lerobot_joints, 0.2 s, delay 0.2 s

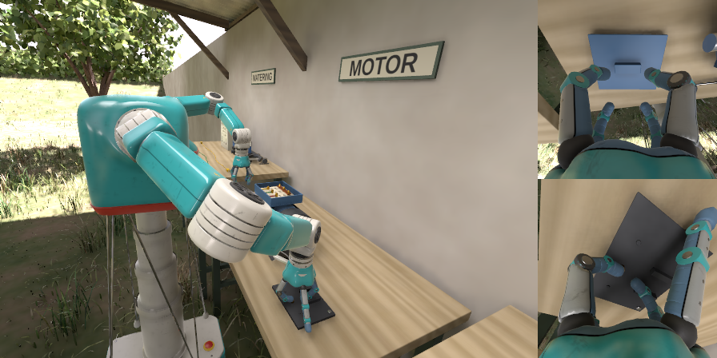R joints 35 75 -63 105 -110 64 -129, 366 -417 771, 0 0 -100, 98 -18 0, 18, tips 0 -15 110, 93 0 111, 0 16 111, -95 0 109. L joints 86 59 -98 119 -96 65 27, 383 214 895, 1 0 -100, 63 -78 1, 64, tips 0 38 123, 38 0 123, 0 -39 123, -38 0 123. Torso joints 468. Base. Camera 81 -885 1291, 35 88 -32, 93 -36 5
{"right_j1.pos": 34.8, "right_j2.pos": 74.7, "right_j3.pos": -63.2, "right_j4.pos": 105.3, "right_j5.pos": -109.6, "right_j6.pos": 63.9, "right_j7.pos": -128.8, "right_grip.pos": 14, "right_thumb_x.pos": 0.0, "right_thumb_y.pos": -15.3, "right_thumb_z.pos": 109.8, "right_index_x.pos": 93.1, "right_index_y.pos": 0.0, "right_index_z.pos": 111.3, "right_middle_x.pos": 0.0, "right_middle_y.pos": 16.0, "right_middle_z.pos": 111.0, "right_ring_x.pos": -95.5, "right_ring_y.pos": 0.0, "right_ring_z.pos": 109.3, "left_j1.pos": 86.2, "left_j2.pos": 59.1, "left_j3.pos": -98.4, "left_j4.pos": 119.3, "left_j5.pos": -95.7, "left_j6.pos": 64.6, "left_j7.pos": 26.7, "left_grip.pos": 50, "left_thumb_x.pos": 0.0, "left_thumb_y.pos": 38.5, "left_thumb_z.pos": 123.4, "left_index_x.pos": 38.3, "left_index_y.pos": 0.0, "left_index_z.pos": 123.2, "left_middle_x.pos": 0.0, "left_middle_y.pos": -38.5, "left_middle_z.pos": 123.2, "left_ring_x.pos": -38.3, "left_ring_y.pos": 0.0, "left_ring_z.pos": 123.1, "t1.pos": 467.7, "forward.pos": 0.0, "left.pos": 0.0, "turn_left.pos": 0.0}

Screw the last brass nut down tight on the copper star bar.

{"right_j1.pos": 34.7, "right_j2.pos": 75.4, "right_j3.pos": -62.4, "right_j4.pos": 106.4, "right_j5.pos": -109.2, "right_j6.pos": 64.6, "right_j7.pos": -124.1, "right_grip.pos": 17, "right_thumb_x.pos": 0.0, "right_thumb_y.pos": -18.1, "right_thumb_z.pos": 112.7, "right_index_x.pos": 96.2, "right_index_y.pos": 0.0, "right_index_z.pos": 108.0, "right_middle_x.pos": 0.0, "right_middle_y.pos": 16.2, "right_middle_z.pos": 110.8, "right_ring_x.pos": -95.7, "right_ring_y.pos": 0.0, "right_ring_z.pos": 109.0, "left_j1.pos": 86.2, "left_j2.pos": 59.1, "left_j3.pos": -98.4, "left_j4.pos": 119.3, "left_j5.pos": -95.7, "left_j6.pos": 64.6, "left_j7.pos": 26.7, "left_grip.pos": 50, "left_thumb_x.pos": 0.0, "left_thumb_y.pos": 38.3, "left_thumb_z.pos": 123.6, "left_index_x.pos": 38.9, "left_index_y.pos": 0.0, "left_index_z.pos": 123.5, "left_middle_x.pos": 0.0, "left_middle_y.pos": -38.9, "left_middle_z.pos": 123.6, "left_ring_x.pos": -38.9, "left_ring_y.pos": 0.0, "left_ring_z.pos": 123.5, "t1.pos": 467.6, "forward.pos": 0.0, "left.pos": 0.0, "turn_left.pos": 0.0}
